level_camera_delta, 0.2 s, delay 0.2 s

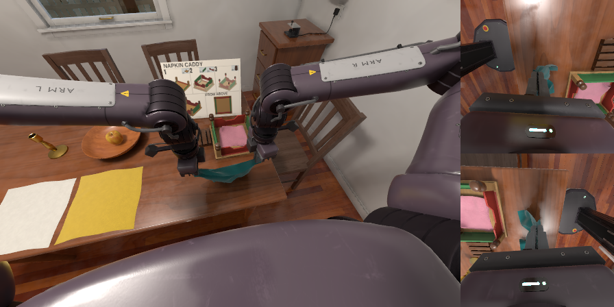R 97 468 292, 0 100 0, 32 0 -95, 2. L -119 468 242, 0 100 0, -9 0 100, 2. Base. Head -12 56. Camera 666, 0 83 56, 100 0 0

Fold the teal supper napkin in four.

R479465508500507500498 L471465509500494501498 B500500500
